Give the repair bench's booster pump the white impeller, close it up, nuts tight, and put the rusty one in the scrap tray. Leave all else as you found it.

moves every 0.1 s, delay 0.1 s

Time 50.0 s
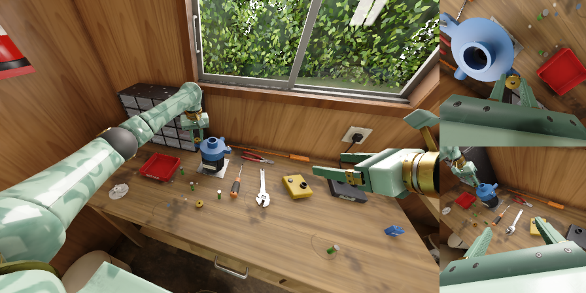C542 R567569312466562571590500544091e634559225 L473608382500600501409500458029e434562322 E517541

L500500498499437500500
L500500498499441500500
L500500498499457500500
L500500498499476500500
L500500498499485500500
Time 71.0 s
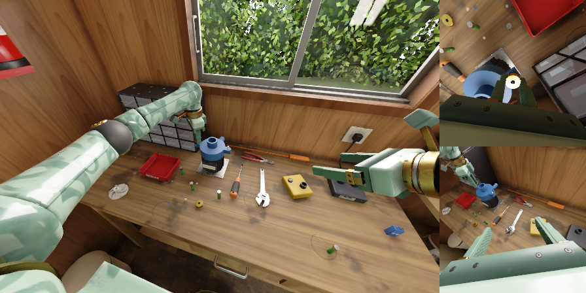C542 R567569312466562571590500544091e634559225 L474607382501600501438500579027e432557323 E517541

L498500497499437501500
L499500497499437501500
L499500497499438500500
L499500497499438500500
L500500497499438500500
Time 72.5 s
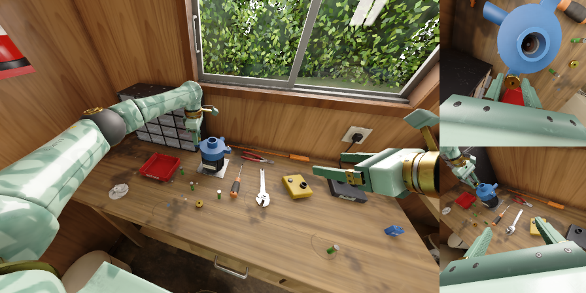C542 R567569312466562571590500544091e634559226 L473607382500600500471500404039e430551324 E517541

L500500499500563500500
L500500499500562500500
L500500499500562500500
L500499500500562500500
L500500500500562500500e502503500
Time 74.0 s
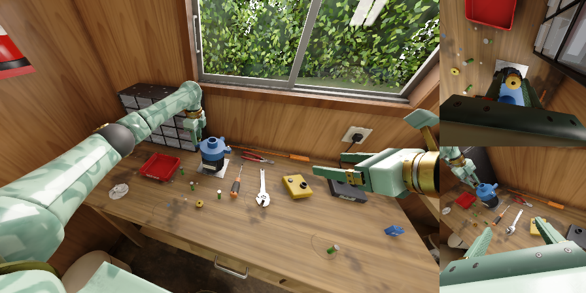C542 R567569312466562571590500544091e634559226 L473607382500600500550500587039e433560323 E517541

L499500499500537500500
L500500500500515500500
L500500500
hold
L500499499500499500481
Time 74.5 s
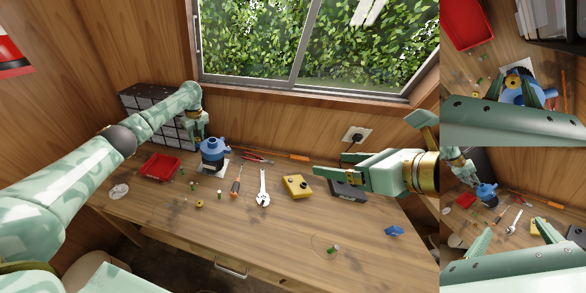C542 R567569312466562571590500544091e634559226 L473607382500600500575500566039e434561322 E517541

L500500499500496500500
L499500500501490500500
L499500500500470500500
L499500500500450500500
L499500499500440500490
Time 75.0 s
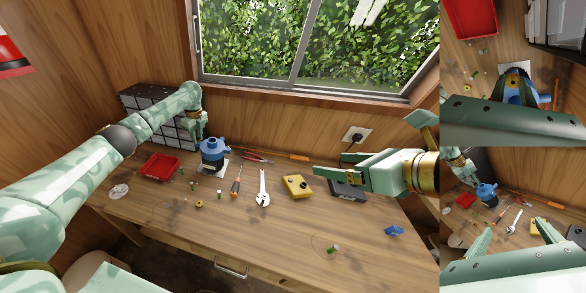C542 R567569312466562571590500544091e634559226 L473607382500600500543500590028e433560323 E517541

L499499499500438501500
L499500499500437501500
L498500499500437500500
L498500498499437500500
L498500498499437501500
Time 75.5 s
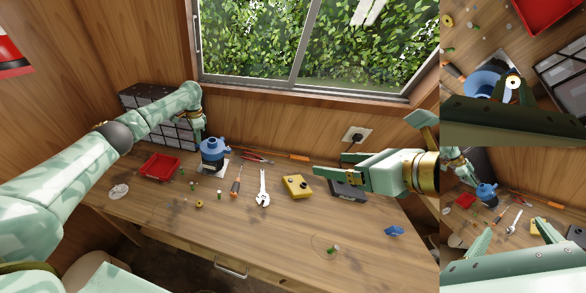C542 R567569312466562571590500544091e633559225 L473607382500600501438500579027e432558323 E517541

L499500498499437501500
L499500497499437500500
L499500497499438500500
L499500497499438500500e498491502
L500500497499438500500
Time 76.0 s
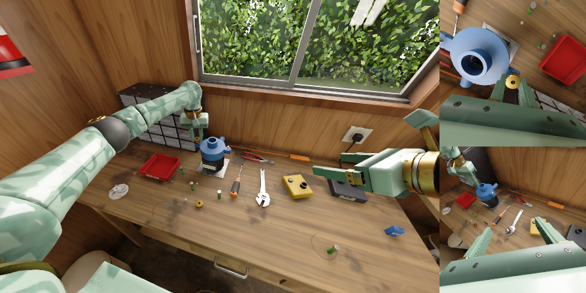C542 R567569312466562571590500544091e634559225 L473607382500600501405500468027e431554323 E517541

L500500497499437500500
L500500497499438500500
L500499498499438500500
L501497498499437500500
L501496498500441500500
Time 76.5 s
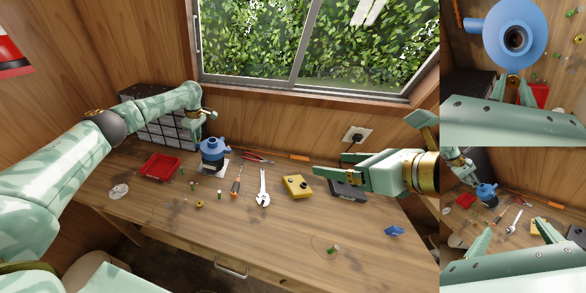C542 R567569312466562571590500544091e634559226 L473607382500600500477500403027e431550324 E517541

L501496498500463500500e499489501
L501497499500485500500
hold
hold
L499490497500508499500
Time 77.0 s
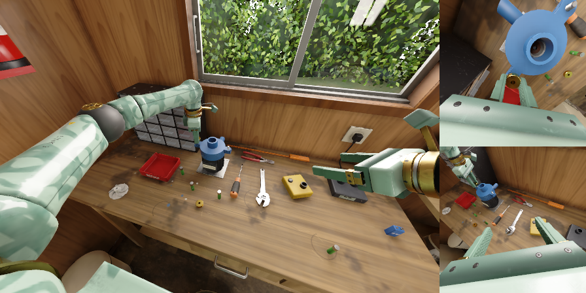C542 R567569312466562571590500544091e634559226 L473606382499600500511500401027e431548324 E517541

L497482494500518499500
L492485485500532500500
L487495478500543500500
L484504477499549500500
L485508478499552500500
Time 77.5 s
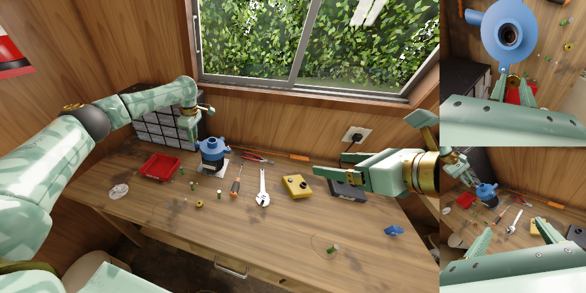C542 R567569312466562571590500544091e634559226 L469602375500600501453501412027e420548322 E517541

L487511479499553500500
L487511479500553500500
L488511480500552500500
L488512481500553500500
L489513483499552500500
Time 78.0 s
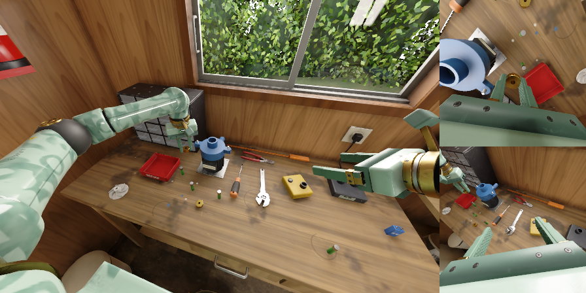C542 R567569312466562571590500544091e634559226 L463608364500600501401500487027e409555316 E517541

L489514483499553500500
L490514484500553500500
L490514484500552500500
L491515485500552500500
L491516485500552499500
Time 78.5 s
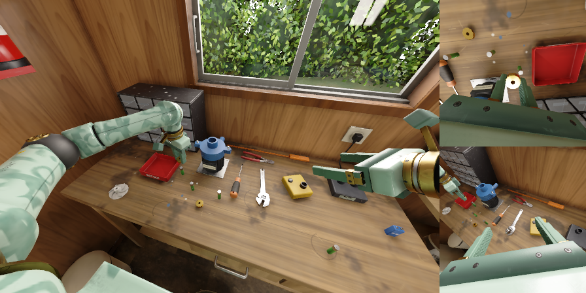C542 R567569312466562571590500544091e634559226 L457615356500600500432500573027e401561311 E517541

L491516485500552499500
L491517486500552500500
L492519486500553500500
L492520487500553500500
L493522488500553500500
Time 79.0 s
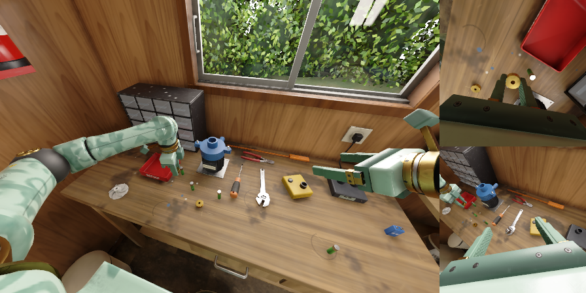C542 R567569312466562571590500544091e634559226 L453625349500600500519500598027e396567305 E517541

L493522489500551499500
L494523491500547499500
L495522493501542500500
L498519495501534500500
L499515497500526500500
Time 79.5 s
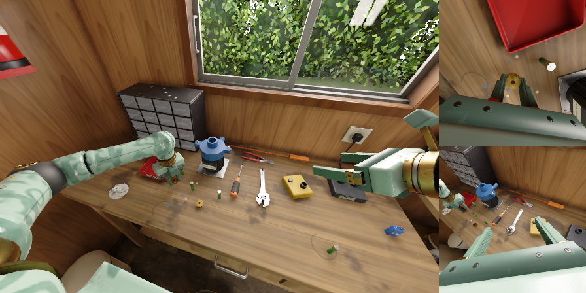C542 R567569312466562571590500544091e634559226 L450637345500600500583500555027e395573300 E517541

L499513498500518500500
L500511499500512499500
L500510499
L500508500
L500505500
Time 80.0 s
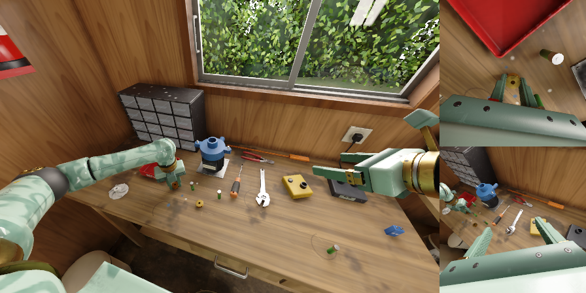C542 R567569312466562571590499544091e634559226 L450643345500600499592500539027e395576299 E517541

hold
hold
hold
L500500500
L500500500500501500517
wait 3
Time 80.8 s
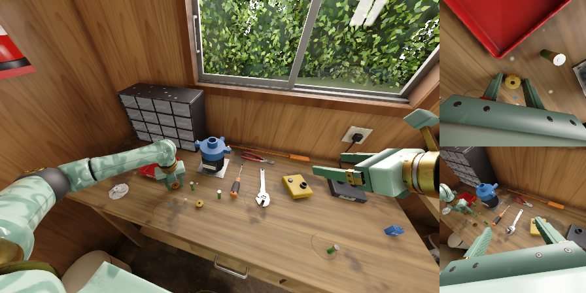C542 R567569312466562571590500544091e634559226 L450643345500600499593500538044e396576299 E517541

L500496499
L500482500
R498500501 L500468502501501501500
R488502509 L501464506506507502500e495489502
R476505520500499501497 L502468509512514503500
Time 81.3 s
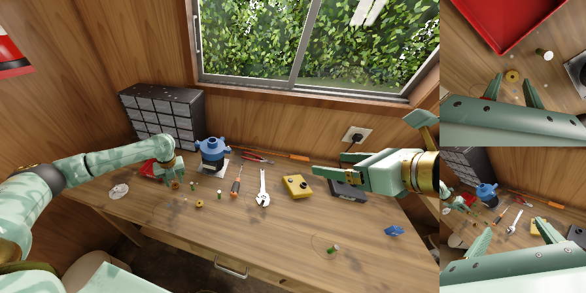C542 R565569314466562571590500544091e633561229 L450633346499600503594500534044e394572300 E517541

R463510531500498501500 L503473510515517504500
R454514538500498500500 L504475511516518503503
R451516540500497499495 L504478511516518502500
R450516541500497500489 L504478511516519501500
R451517540501497500500 L504479510516518500500
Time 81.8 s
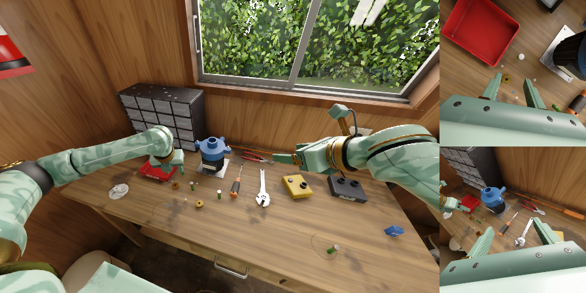C542 R542576332462563568588500548077e617570256 L452620351500595531600500502047e390569298 E517541

R451518539501497500495e455517539 L505478510516518499500
R451518540501497500500e453514535 L506478510516518498500
R451518540500497501494e452510531 L507478510516518497503
R451518540500496501500e451506528 L507477510516518495500
R452519539501497500500 L507477510515518494500
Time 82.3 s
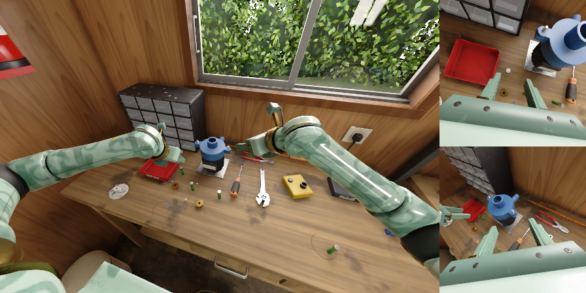C542 R517586353458563566585501553066e593576274 L456608357517582554595500470050e383565292 E517541

R453518539501497500500 L507475510515518493500
R457517537 L507476509514517493500
R466514530501498500500 L506479506511514494500
R476511521 L505484504507510495500
R488505511 L503490502504505497500
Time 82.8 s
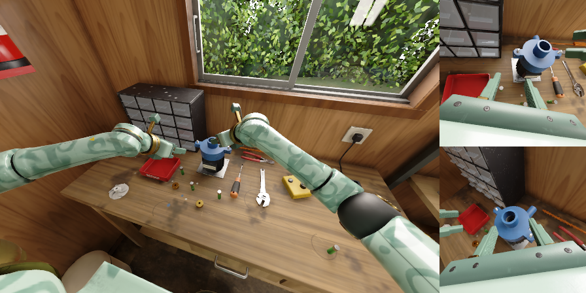C542 R497594370456563564582500557066e570573283 L459598361540567563584500446050e377558286 E517541

R496501504
hold
R501500500
hold
hold
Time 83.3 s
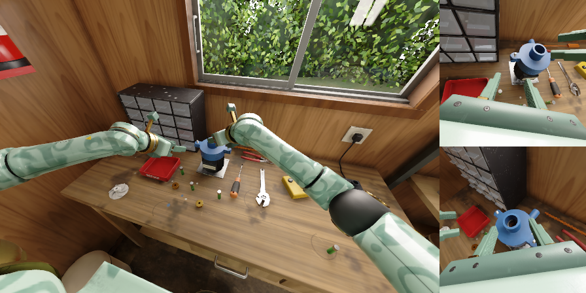C542 R496594371456562565583500556066e569573283 L459597361542565563583500444050e377557286 E517541

hold
L500500500
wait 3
R495509504
R490518509
R487521510
R489518510500500500500
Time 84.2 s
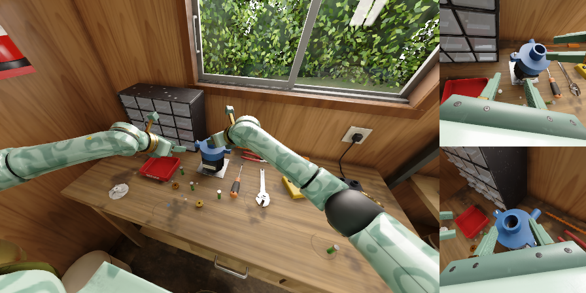C542 R493599373456562564583500556066e564574284 L459597361542566563583500445050e377557286 E517541

R492514509
R494509508
R496506506e492493503
R497504504e495492504
R498502502
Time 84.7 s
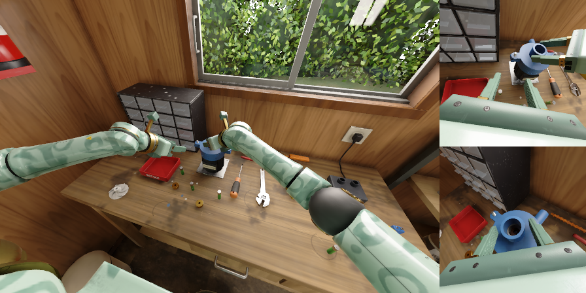C542 R489606378456562564583500557066e558571285 L459597361542566563583500445050e377557286 E517541

R499500501 L501500499
hold
hold
R501500500500500500464
hold
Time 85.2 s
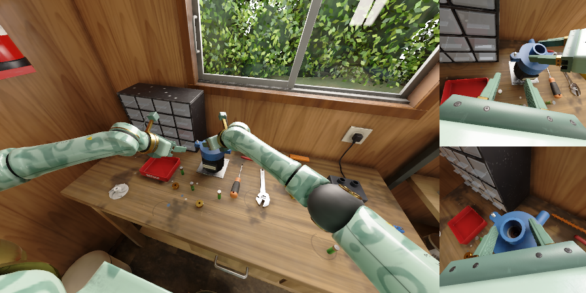C542 R489606378456562564583500556061e557571285 L459597361542566563583500445050e377557286 E517541

hold
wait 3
R500495499
R500490499
R499481500
R500477499
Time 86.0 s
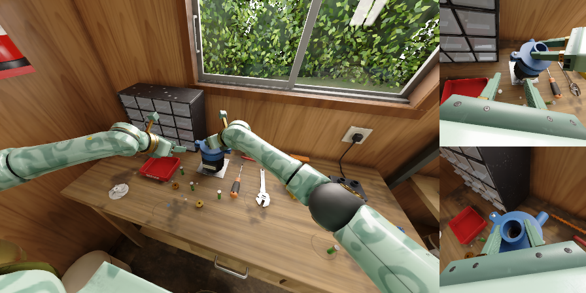C542 R489603378456563564583500556046e557570285 L459597361542566563583500445050e377557286 E517541

R506475495
R516477491
R532482483
R546488476500501501500
R555494471500502501500
